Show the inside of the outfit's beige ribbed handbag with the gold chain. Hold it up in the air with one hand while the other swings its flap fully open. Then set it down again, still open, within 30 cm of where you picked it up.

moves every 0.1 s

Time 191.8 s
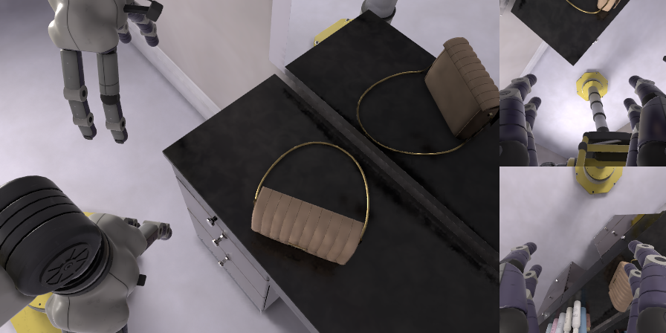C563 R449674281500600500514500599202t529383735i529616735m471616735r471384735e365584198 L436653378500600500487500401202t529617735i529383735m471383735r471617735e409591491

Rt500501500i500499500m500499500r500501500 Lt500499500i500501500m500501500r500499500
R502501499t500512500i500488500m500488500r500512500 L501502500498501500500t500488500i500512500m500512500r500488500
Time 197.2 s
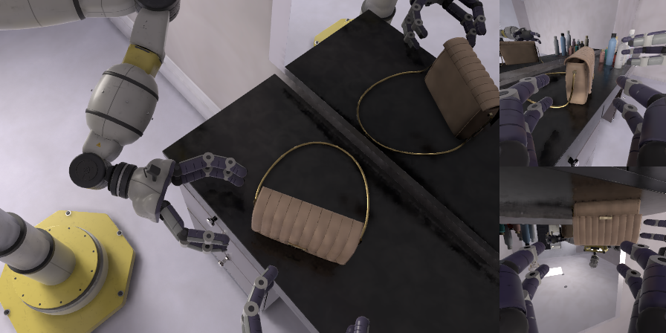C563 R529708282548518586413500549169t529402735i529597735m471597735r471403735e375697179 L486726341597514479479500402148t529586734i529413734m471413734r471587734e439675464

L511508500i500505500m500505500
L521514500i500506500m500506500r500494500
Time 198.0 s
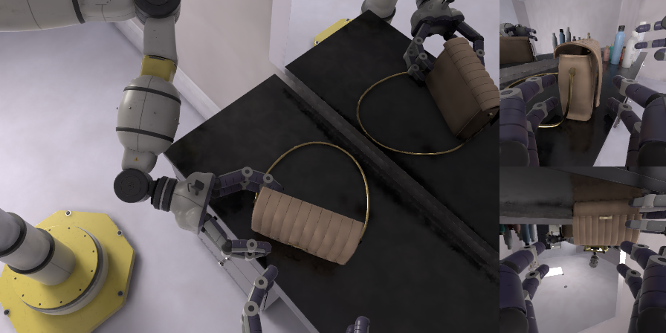C563 R529708282548518586413500549169t529402735i529597735m471597735r471403735e375697179 L511736337597513480479500402124t529578734i529428734m471428734r471572734e439678462

L529502489t500496500i500505500m500505500r500494500
L522501491t500495500i500505500m500505500r500495500
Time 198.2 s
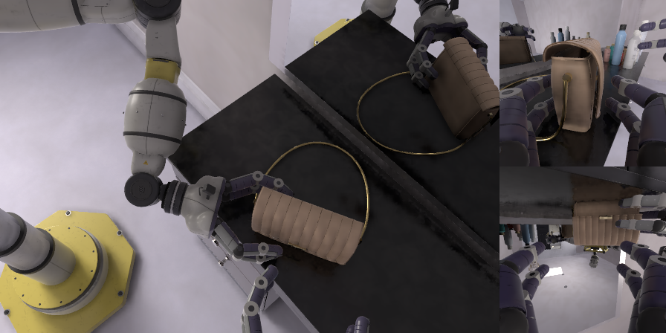C563 R529708282548518586413500549169t529402735i529597735m471597735r471403735e375697179 L517737335597513480479500402119t529575734i529431734m471431734r471568734e439678460

L514500494t500495500i500505500m500505500r500495500
L507500497t500495500i500505500m500505500r500495500
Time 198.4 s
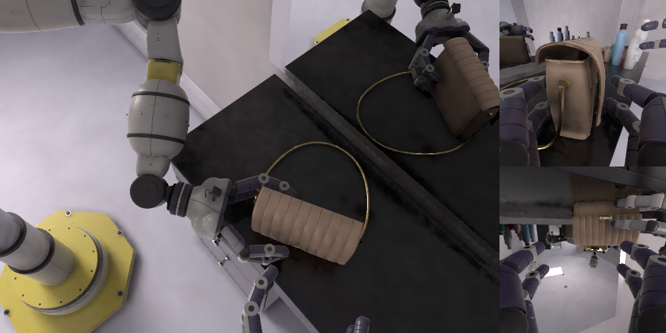C563 R529708282548518586413500549169t529402735i529597735m471597735r471403735e375697179 L520737334597514479479500402112t529572734i529434734m471434734r471565734e440677459

Lt500495500i500505500m500505500r500495500
Lt500495500i500505500m500505500r500495500
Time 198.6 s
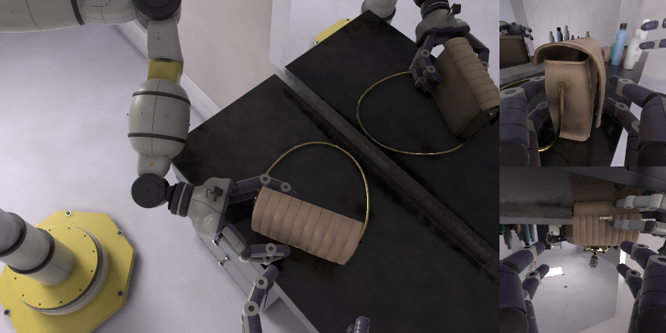C563 R529708282548518586413500549169t529402735i529597735m471597735r471403735e375697179 L520737334597514479479500402108t529569734i529436734m471436734r471563734e440677459

Lt500495500i500505500m500505500r500495500
Lt500495500i500505500m500505500r500495500
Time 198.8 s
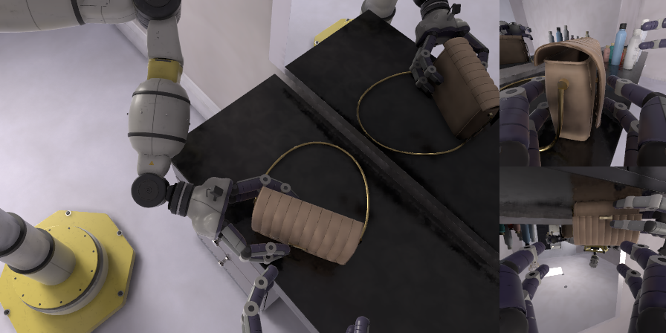C563 R529708282548518586413500549169t529402735i529597735m471597735r471403735e375697179 L520737334597514479478500402100t529565734i529440734m471440734r471559734e440677459

Lt500495500i500505500m500505500r500495500
Lt500495500i500505500m500505500r500495500
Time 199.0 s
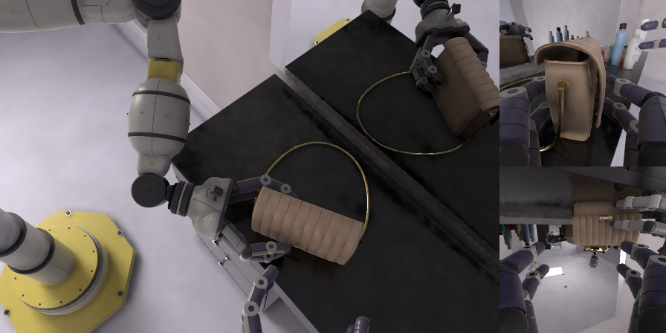C563 R529708282548518586413500549169t529402735i529597735m471597735r471403735e375697179 L520737334597514479478500402094t529562734i529443734m471441734r471557734e440677459

Lt500495500i500505500m500499500r500495500
Lt500495500i500505500m500499500r500495500
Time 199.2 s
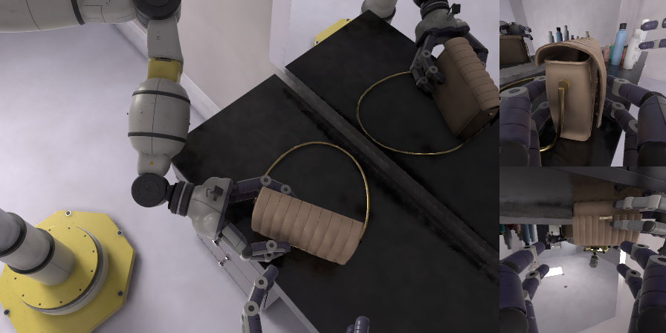C563 R529708282548518586413500549169t529402735i529597735m471597735r471403735e375697179 L520737334597514479478500402088t529559734i529445734m471441734r471554734e440677460

Lt500495500i500505500r500495500
Lt500496500i500499500r500495500
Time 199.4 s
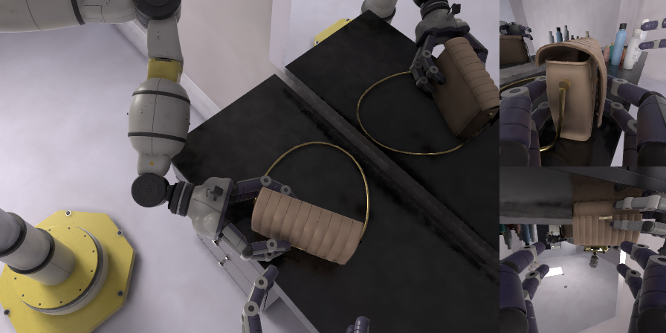C563 R529708282548518586413500549169t529402735i529597735m471597735r471403735e375697179 L520737334597514479478500402083t529555734i529447734m471441734r471551734e440677460

L500500499t500496500i500499500r500495500
Lt500496500r500495500
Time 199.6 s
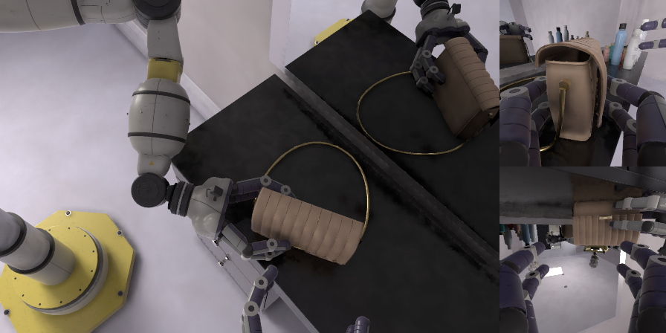C563 R529708282548518586413500549169t529402735i529597735m471597735r471403735e375697179 L520737333597514478478500402082t529553734i529445734m471441734r471548734e440677459

Lt500496500r500495500
Lt500500501r500495500
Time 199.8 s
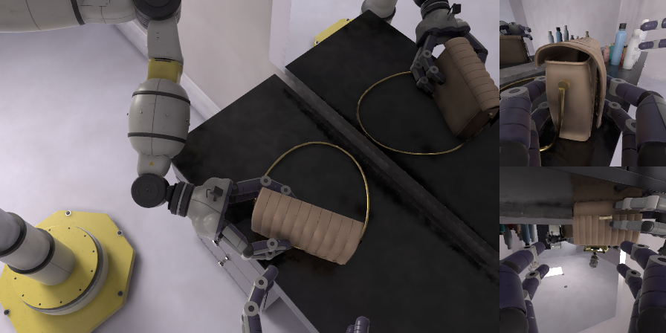C563 R529708282548518586413500549169t529402735i529597735m471597735r471403735e375697179 L520737333597514478478500402081t529552734i529445734m471440734r471545734e440677459

Lt500501500r500496500
Lr500496500
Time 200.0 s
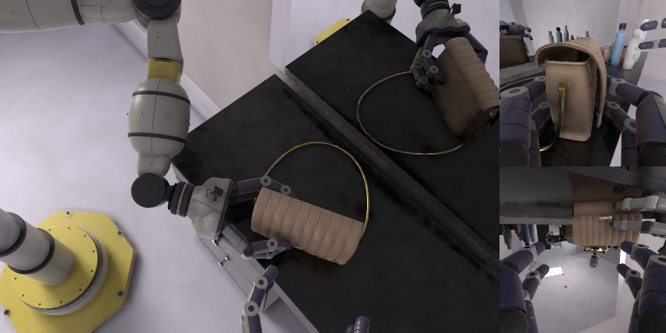C563 R529708282548518586413500549169t529402735i529597735m471597735r471403735e375697179 L520737333597514478478500402082t529553735i529445734m471440734r471542734e440677459

Lr500496500
Lr500496500
Lr500496500
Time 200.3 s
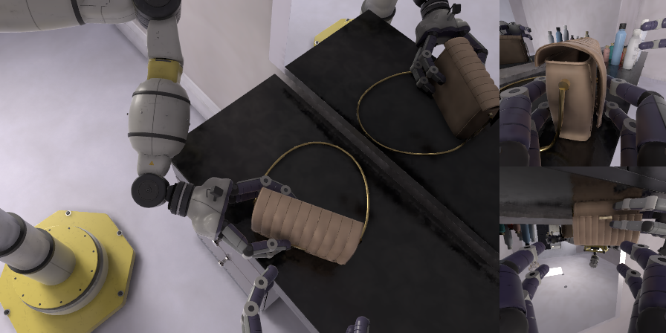C563 R529708282548518586413500549169t529402735i529597735m471597735r471403735e375697179 L520737333597514478478500402083t529553734i529445734m471440734r471539734e440677459

Lt500494499i500509499m500509499r500493498
Lt500483497i500524495m500525496r500478493
Lt500474494i500539490m500539491r500464487
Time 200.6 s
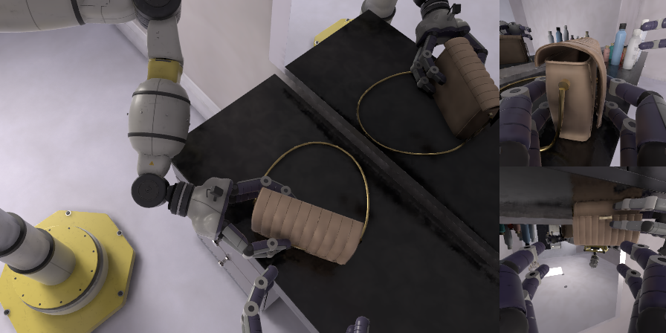C563 R529708282548518586413500549169t529402735i529597735m471597735r471403735e375697179 L520737333597514478478500402079t529551734i529447734m471442734r471538734e440677459

Lt500472493i500541489m500541490r500461485
Lt500472492
L500497500
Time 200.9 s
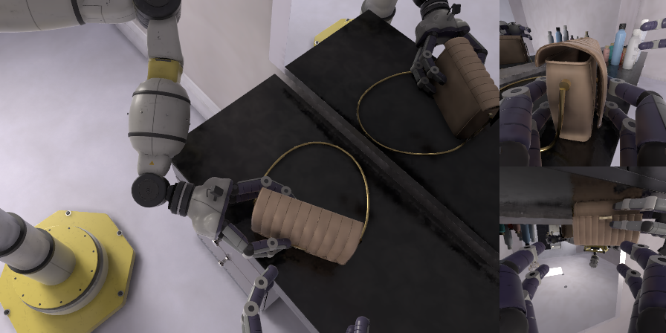C563 R529708282548518586413500549169t529402735i529597735m471597735r471403735e375697179 L520737333597514478478500402076t530550734i529448734m471444734r471537734e440677460

L500493500
L500484500
